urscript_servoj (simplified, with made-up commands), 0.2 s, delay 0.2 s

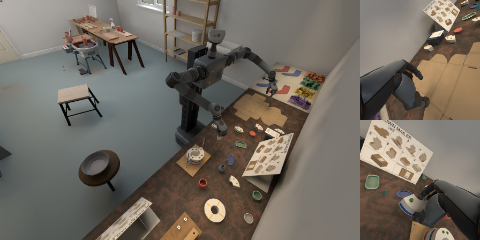R joints 55 108 -85 133 38 -40 82, 499 -356 960, 0 2 -100, 98 -18 0, 14, tips 16 25 123, 25 67 124, 6 45 63, -14 42 57. L joints 13 94 -32 86 127 -39 -47, 518 539 907, 3 -4 -100, -90 44 -5, 31, tips 16 -14 123, 26 -78 125, 6 -44 75, -13 -40 66. Torso joints 681. Base. Camera 788 -1113 1859, -48 50 -72, 69 72 4
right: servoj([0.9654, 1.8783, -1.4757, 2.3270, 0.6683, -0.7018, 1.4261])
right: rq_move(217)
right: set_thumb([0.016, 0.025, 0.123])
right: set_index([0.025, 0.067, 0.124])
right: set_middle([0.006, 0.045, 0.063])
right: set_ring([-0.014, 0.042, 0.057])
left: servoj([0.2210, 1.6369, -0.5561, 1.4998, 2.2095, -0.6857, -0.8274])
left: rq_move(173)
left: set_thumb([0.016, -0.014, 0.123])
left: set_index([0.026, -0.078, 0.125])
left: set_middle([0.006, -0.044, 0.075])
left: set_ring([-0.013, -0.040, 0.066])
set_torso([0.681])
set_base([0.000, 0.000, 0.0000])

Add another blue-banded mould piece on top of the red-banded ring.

right: servoj([0.9583, 2.0545, -1.4436, 2.3878, 0.7820, -0.9638, 1.7904])
right: rq_move(255)
right: set_thumb([0.022, 0.050, 0.115])
right: set_index([0.023, 0.042, 0.115])
right: set_ring([-0.013, 0.042, 0.058])
left: servoj([0.2198, 1.6384, -0.5558, 1.5012, 2.2105, -0.6844, -0.8276])
left: set_thumb([0.016, -0.013, 0.123])
left: set_index([0.026, -0.079, 0.125])
left: set_middle([0.006, -0.044, 0.074])
set_base([0.000, 0.000, -0.0003])
